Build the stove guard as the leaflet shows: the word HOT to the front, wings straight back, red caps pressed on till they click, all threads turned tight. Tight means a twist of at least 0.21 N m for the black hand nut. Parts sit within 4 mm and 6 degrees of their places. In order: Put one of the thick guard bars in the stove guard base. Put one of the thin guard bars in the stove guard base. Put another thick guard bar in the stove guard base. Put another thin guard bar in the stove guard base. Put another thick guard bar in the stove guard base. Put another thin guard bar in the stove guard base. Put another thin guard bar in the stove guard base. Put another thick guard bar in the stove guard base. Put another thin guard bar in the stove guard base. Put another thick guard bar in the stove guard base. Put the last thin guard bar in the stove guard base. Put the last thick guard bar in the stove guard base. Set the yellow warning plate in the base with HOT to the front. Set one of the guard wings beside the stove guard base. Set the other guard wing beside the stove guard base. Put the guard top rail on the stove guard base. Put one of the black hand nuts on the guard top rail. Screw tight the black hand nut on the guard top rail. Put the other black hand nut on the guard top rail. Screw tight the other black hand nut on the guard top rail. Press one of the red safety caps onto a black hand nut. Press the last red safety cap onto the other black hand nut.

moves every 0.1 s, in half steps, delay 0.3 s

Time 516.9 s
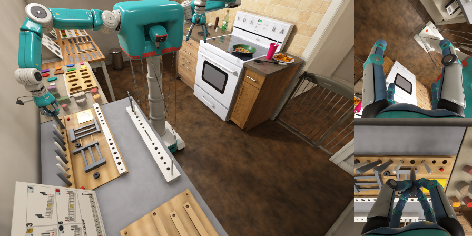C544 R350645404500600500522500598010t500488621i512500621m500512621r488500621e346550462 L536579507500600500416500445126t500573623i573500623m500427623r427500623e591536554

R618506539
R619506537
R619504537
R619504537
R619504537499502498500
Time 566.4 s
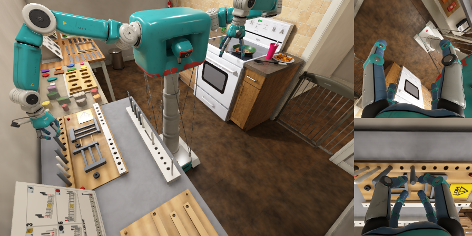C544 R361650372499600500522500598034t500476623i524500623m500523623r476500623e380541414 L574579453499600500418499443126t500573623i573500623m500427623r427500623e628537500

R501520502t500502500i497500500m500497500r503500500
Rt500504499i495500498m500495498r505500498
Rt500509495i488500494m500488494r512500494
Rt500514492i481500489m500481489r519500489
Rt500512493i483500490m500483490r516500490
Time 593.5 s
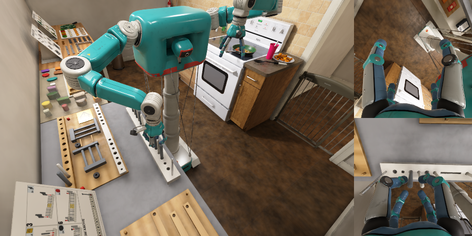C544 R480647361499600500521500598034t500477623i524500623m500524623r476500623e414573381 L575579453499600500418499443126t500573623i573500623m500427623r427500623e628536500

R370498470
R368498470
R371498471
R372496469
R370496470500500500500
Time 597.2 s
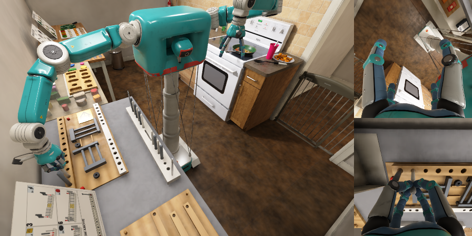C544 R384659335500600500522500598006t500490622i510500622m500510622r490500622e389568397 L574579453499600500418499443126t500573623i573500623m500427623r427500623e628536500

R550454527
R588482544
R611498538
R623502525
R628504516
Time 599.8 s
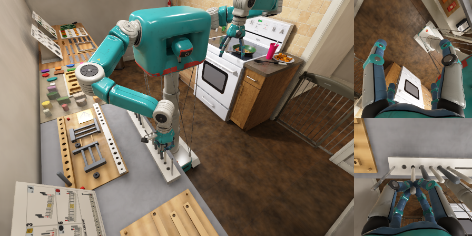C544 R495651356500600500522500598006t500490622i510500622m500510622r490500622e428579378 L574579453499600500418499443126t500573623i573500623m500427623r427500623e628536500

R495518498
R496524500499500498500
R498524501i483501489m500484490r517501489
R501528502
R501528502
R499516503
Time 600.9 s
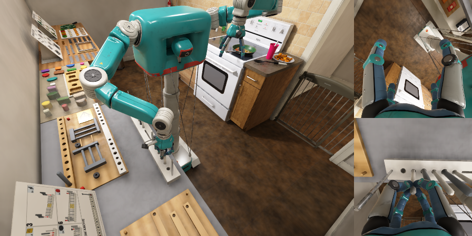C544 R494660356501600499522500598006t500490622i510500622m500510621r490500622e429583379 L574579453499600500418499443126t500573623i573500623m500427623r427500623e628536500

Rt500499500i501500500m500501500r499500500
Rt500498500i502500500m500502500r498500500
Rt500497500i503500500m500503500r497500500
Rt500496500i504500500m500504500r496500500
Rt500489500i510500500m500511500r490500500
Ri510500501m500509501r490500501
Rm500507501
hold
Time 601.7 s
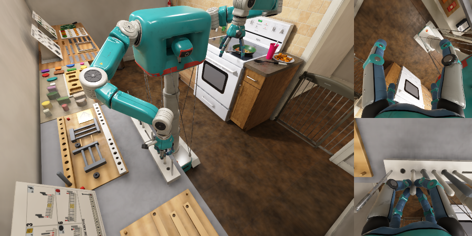C544 R494661356501600500522500598014t500486623i513500622m500514622r487500622e429584379 L574579453499600500418499443126t500573623i573500623m500427623r427500623e628536500

hold
Rm500501500
R500492500i501500500
R498474501
R496454502
R481440497
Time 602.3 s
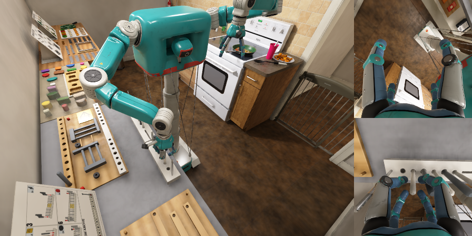C544 R494660356501600500522500598032t500477623i523500623m500523623r477500623e429584379 L574579453499600500418499443126t500573623i573500623m500427623r427500623e628536500

R459436491
R421456481
R388482471
R372496469
R370496468501500502500
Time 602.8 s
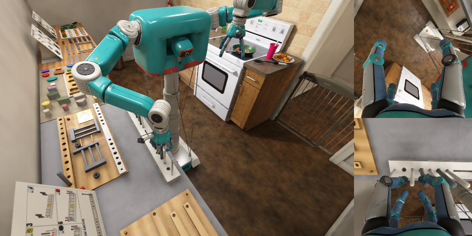C544 R490649355501600499522501598033t500477623i524500623m500523623r477500623e424577379 L575579453499600500418499443126t500573623i573500623m500427623r427500623e628536500

R371496467
R371496467
R370496468
R372496469502500499500
R372496469
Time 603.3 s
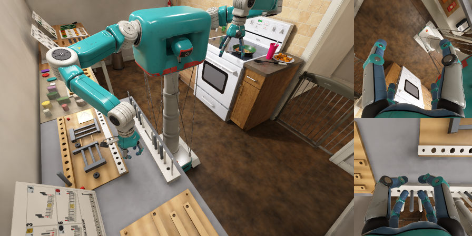C544 R457646346500600500522500598033t500477623i524500623m500523623r477500623e403568387 L574579453499600500418499443126t500573623i573500623m500427623r427500623e628536500

R372496469
R371496467
R371498467
R378502468
R393508471
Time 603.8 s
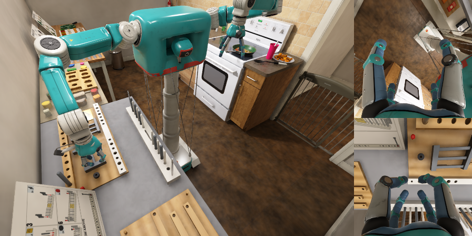C544 R426646337501600500522500598033t500477623i524500623m500523623r477500623e392562395 L574579453499600500418499443126t500573623i573500623m500427623r427500623e628536500

R425516475
R457522481
R481516491
hold
hold
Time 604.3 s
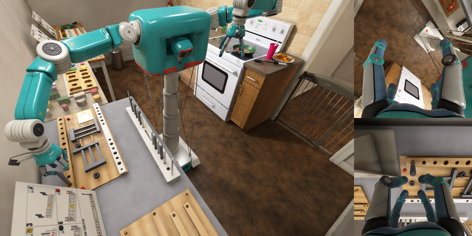C544 R392648327501600500522500598033t500477623i524500623m500523623r477500623e392568394 L574579453499600500418499443126t500573623i573500623m500427623r427500623e628536501

hold
hold
hold
hold
hold
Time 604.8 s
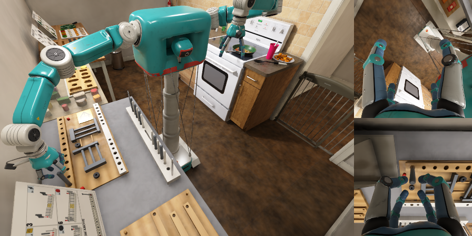C544 R390651326500600500522500598033t500477623i524500623m500523623r477500623e394571393 L574579453499600500418499443126t500573623i573500623m500427623r427500623e628536501

R500514500t500507501i492500500m500493501r508500500
R500530500t500511501i488500500m500489501r511500500
R500536500t500507500i493500500m500493500r507500500
R500532500t500505498i491500497m500491497r509500497
R501518502t500503500i496500500m500496500r504500500
R499504503t500505498i493500497m500493497r506500497
Rt500510495i487500493m500486493r513500493
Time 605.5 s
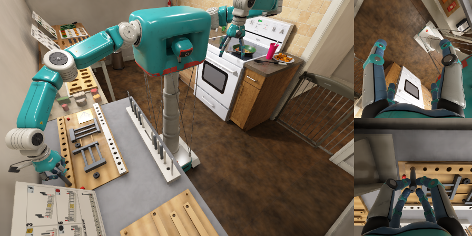C544 R390655325500600500522500598019t500484624i517500624m500517624r484500624e396575392 L574579453499600500418499443126t500573623i573500623m500427623r427500623e628536500

Rt500513493i482500489m500481489r518500489
Rt500510494i485500491m500484491r515500491
Ri486500492m500485492r514500492
Rt500509495m500486492r513500493
hold
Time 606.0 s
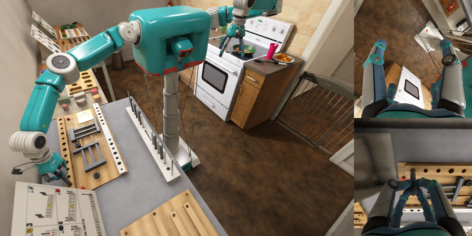C544 R390659325500600500522500598011t500488622i512500622m500512623r488500622e397577392 L574579453499600500418499443126t500573623i573500623m500427623r427500623e628536500

Rt500510495m500485491r514500492
hold
hold
R500476500
R501454502
R502436504
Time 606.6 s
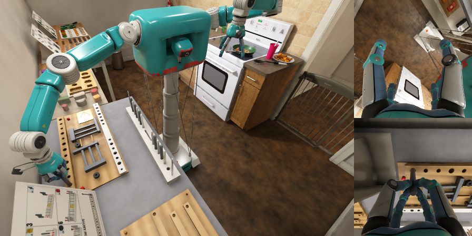C544 R390659325500600500522500598010t500488622i512500622m500512622r488500622e397577392 L574579453499600500418499443126t500573623i573500623m500427623r427500623e628536500

R510434509
R546454526
R585480543e481448517 Le500500500
R611496543m500486492r513500493
R623502529
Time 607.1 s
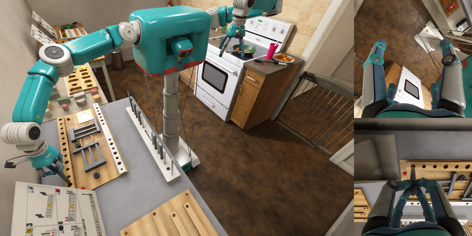C544 R391647326500600500522500598010t500488622i512500622m500512622r488500622e393568394 L574579453499600500418499443126t500573623i573500623m500427623r427500623e628536500

R625504519
R625504515
R627504514
R627504514
R626504512
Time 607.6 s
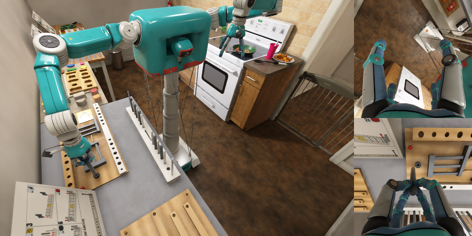C544 R417646335500600500522500598010t500488622i512500622m500512622r488500622e392561394 L574579453499600500418499443126t500573623i573500623m500427623r427500623e628536500

R626504512
R627504514
R627504514
R624504516
R620506517
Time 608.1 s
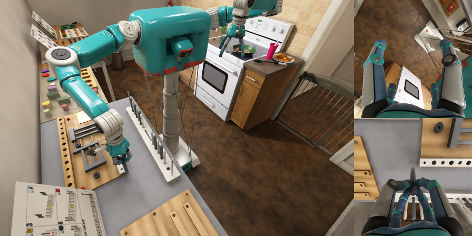C544 R456648339500600500522500598010t500488622i512500622m500512622r488500622e406570385 L574579453500600500418499443126t500573623i573500623m500427623r427500623e628536501

R606506525
R589506532498500501500
R562506530
R543504525
R520502516
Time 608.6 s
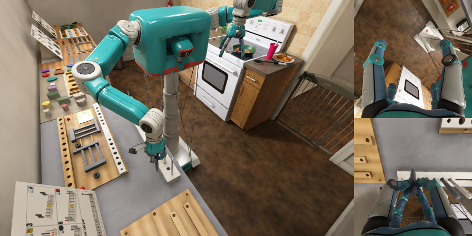C544 R486650343500600501522499598010t500488622i512500622m500512622r488500622e428578378 L574579453499600500418499443126t500573623i573500623m500427623r427500623e628536501

R505498507
hold
hold
hold
hold
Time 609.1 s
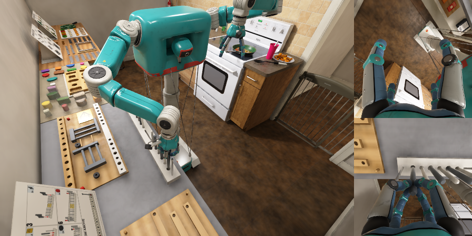C544 R499652349500600500522500598010t500488622i512500622m500512622r488500622e435580377 L574579453499600500418499443126t500573623i573500623m500427623r427500623e628536501

hold
R497506499
R497516497501500497500
R497524499
R498524501500500500500
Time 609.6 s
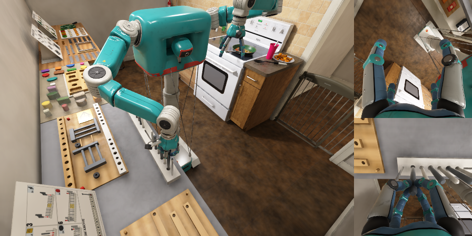C544 R499651349500600500522500598010t500488622i512500622m500512622r488500622e435580377 L574579453499600500418499443126t500573623i573500623m500427623r427500623e628536501

R500526500
R501526502
R499516503
hold
hold
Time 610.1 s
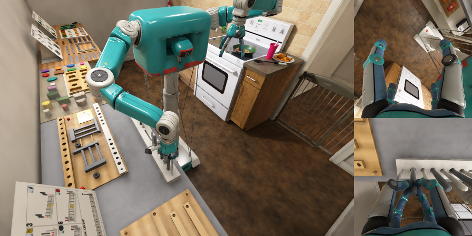C544 R499658348500600501522499598010t500488622i512500622m500512622r488500622e436584378 L574579453499600500418499443126t500573623i573500623m500427623r427500623e628536501

Rt500509495i491500495r508500496
Rt500501500i500499500m500496498r499500501
Rt500481506i528500507m500520506r475500507
Rt500459506i559500501m500544506r433500498
Rt500450501i573500489m500556500r429500490
Rt500463497m500542496r441500479
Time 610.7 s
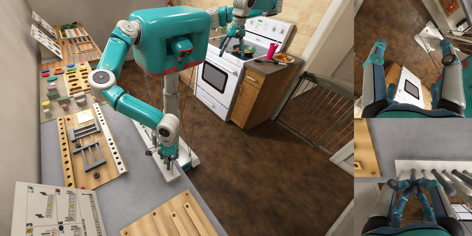C544 R499660348500600500522500598012t500487623i514500623m500513623r486500623e437585378 L574579453499600500418499443126t500573623i573500623m500427623r427500623e628536501

Rt500477495m500525494r471500484
Rt500488496i511500492r486500490
Rt500493497i505500496r494500495
R498494501t500502499i507500494m500497499
R498476501t500512499m500489499
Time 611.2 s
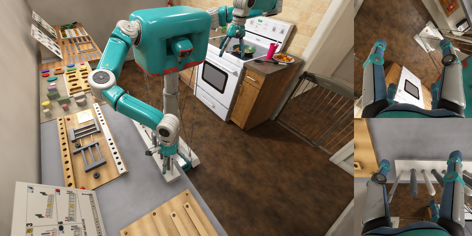C544 R499661348500600500522499598125t500431625i589500615m500570625r408500612e437585378 L574579453499600500418499443126t500573623i573500623m500427623r427500623e628536501

R500454500t500512500r499500499e492470492
R498430501t500510499m500490499
R490422506502500499500t500507500m500489500
R448444520505504496500t500506500m500488500
R404476536507508495500t500505500m500495500
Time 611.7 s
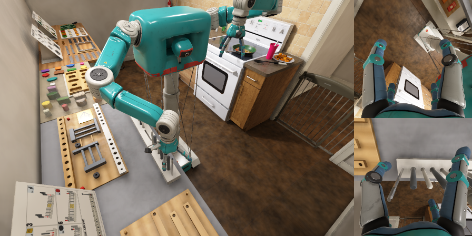C544 R499654348500600500522500598109t500439623i594500610m500561623r404500609e436582377 L574579453499600500418499443126t500573623i573500623m500427623r427500623e628536501

R380498546508512494500t500506500m500495500
R377506549508512494500t500507500m500496500
R380512550507514497500t500499500i501500499m500493500r501500501
R383518551506514498500t500499500m500498500r499500500
R383524553506516498500t500502500
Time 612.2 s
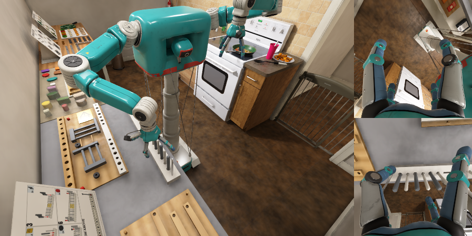C544 R478645356504600505528494596088t500449623i595500610m500550623r404500608e416573381 L574579453499600500418499443126t500573623i573500623m500427623r427500623e628536501

R384528555506516500500t500501500m500499500
R386530559504516500500t500506500i501500499m500491499r502500502
R389530561503516501500t500502500i502500498m500501500r500500499
R391530565503518501500
R390530568503518501500i503500497
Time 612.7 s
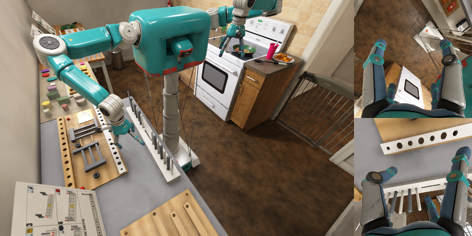C544 R449651369507599509540489591082t500451623i594500610m500547623r404500609e391562395 L574579453499600500418499443126t500573623i573500623m500427623r427500623e628536501

R392528569501518502500r498500498
R396526572501518502500r498500498
R397524575501518502500r498500498
R397522580499518503500
R401518580499516503500r498500498
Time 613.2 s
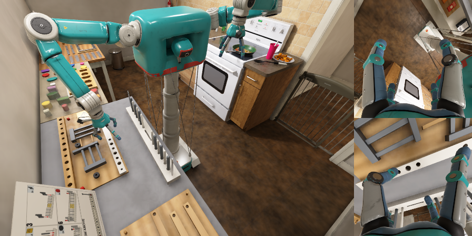C544 R419660386508599510555488583081t500453623i594500610m500547623r407500611e382548408 L574579453499600500418499443126t500573623i573500623m500427623r427500623e628536500

R400516583499518503500r498500498
R401516585498518505500r498500498
R404514586496516506500r498500498
R410512585495516504500
R415510581495516504500r496500497
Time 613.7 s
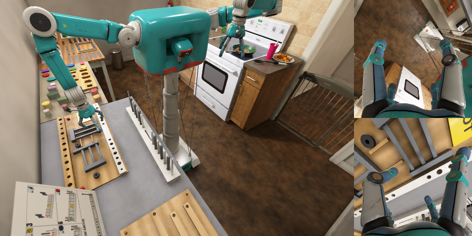C544 R388667410507600507570490570081t500453623i594500610m500547623r409500613e380541413 L574579453499600500418499443126t500573623i573500623m500427623r427500623e628536500

R423510575496514506500
R433510567496512506500
R438512565495510504500r497500497
R446516557497510503500r497500497
R464524539499508503500r497500497
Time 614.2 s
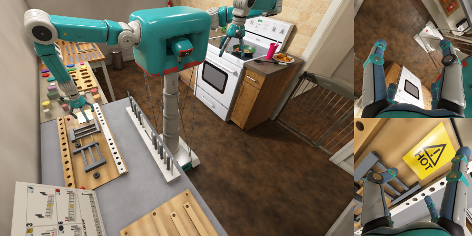C544 R365670432503600502580496560081t500453623i594500610m500547623r407500612e377546415 L574579453499600500418499443126t500573623i573500623m500427623r427500623e628536501

R484532518
R495522504499500503500
hold
hold
hold
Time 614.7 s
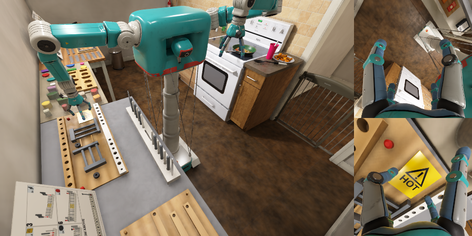C544 R355676442501600500584499555081t500453623i594500610m500547623r407500611e373557418 L574579453499600500418499443126t500573623i573500623m500427623r427500623e628536501

hold
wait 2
R506510504499502498500
R509522507
R507526506499502498500
R503524503
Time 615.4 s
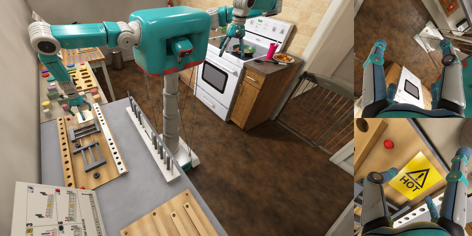C544 R355677442500600500584500555081t500453623i594500610m500547623r407500611e373558418 L574579453499600500418499443126t500573623i573500623m500427623r427500623e628536501

R503516501
hold
hold
hold
hold
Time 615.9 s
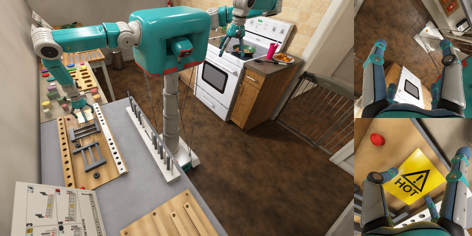C544 R357684443501600499584499554081t500453623i594500610m500547623r407500611e372564419 L574579453499600500418499443126t500573623i573500623m500427623r427500623e628536501

R498500501
R498502501
R501502502
R501502502
R500502500
R500502500
hold
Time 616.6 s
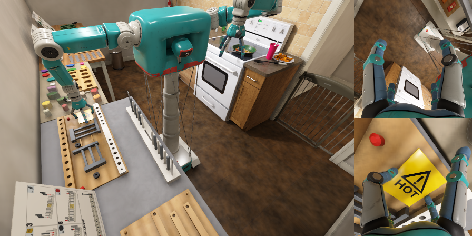C544 R357684443501600499584500553081t500453623i594500610m500547623r407500611e372564419 L574579453499600500418499443126t500573623i573500623m500427623r427500623e628536501

hold
Rt500504500i502500498
Rt500505500
hold
Rt500505500
Rt500505500
hold
Rt500505500
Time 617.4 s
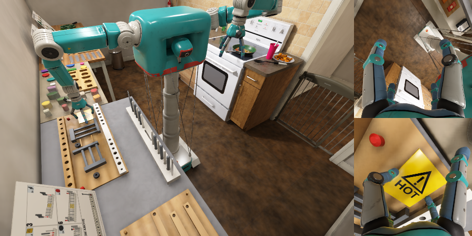C544 R356685443501600499585500553080t500454623i594500611m500548623r407500611e372565419 L574579453499600500418499443126t500573623i573500623m500427623r427500623e628536501

Rt500505500
Rt500505500
Rt500505500m500499500
Rt500505500
Rt500505500
Rt500501500
Rt500506499i501500499m500490500r498500498
Rt500512497i499500501m500481498r501500501
Rt500516496i496500503m500477497r504500503
Ri495500504r505500504
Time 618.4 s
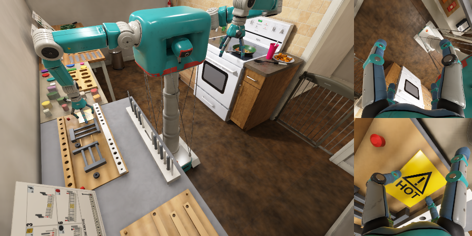C544 R356684443500600499584500553076t500460623i594500611m500549623r406500611e372564419 L574579453499600500418499443126t500573623i573500623m500427623r427500623e628536501

Ri494500504r505500504
Ri494500504r506500504
Rr504500503
Ri495500503
Ri495500503r502500501
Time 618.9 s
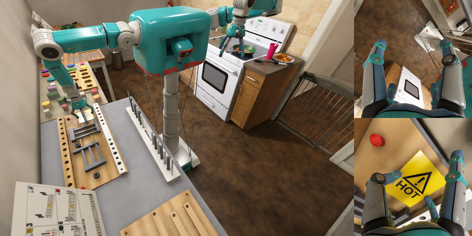C544 R356684443501600499584500553072t500460623i587500616m500546623r412500615e372564419 L574579453499600500418499443126t500573623i573500623m500427623r427500623e628536501

hold
R500496500i496500502
R500490500r502500501
R500480500r503500502
R501466502i497500501r504500502
